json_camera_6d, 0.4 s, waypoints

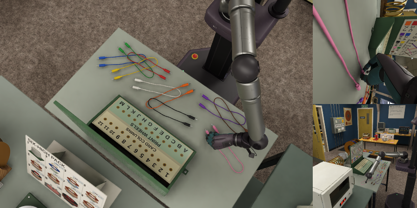R 254 147 1383, -42 -39 82, -83 53 -18, 0, tips 14 37 124, 16 59 125, 6 44 69, -9 40 61, -21 40 55. Base. Camera 2192, -1 -32 -95
{"arm": {"position": [0.254, 0.147, 1.383], "rotation": [0.370, 0.753, 0.544, -0.827, 0.533, -0.176], "gripper": 0.000, "thumb": [0.014, 0.037, 0.124], "index": [0.016, 0.059, 0.125], "middle": [0.006, 0.044, 0.069], "ring": [-0.009, 0.040, 0.061], "little": [-0.021, 0.040, 0.055]}, "base": [0.000, 0.000, 0.000]}

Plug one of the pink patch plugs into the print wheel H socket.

{"arm": {"position": [0.256, 0.120, 1.312], "rotation": [0.374, 0.752, 0.543, -0.825, 0.537, -0.176], "gripper": 0.000, "thumb": [0.015, 0.045, 0.121], "index": [0.017, 0.051, 0.123], "middle": [0.007, 0.044, 0.064], "ring": [-0.009, 0.041, 0.058], "little": [-0.021, 0.041, 0.052]}, "base": [0.000, -0.001, 0.000]}
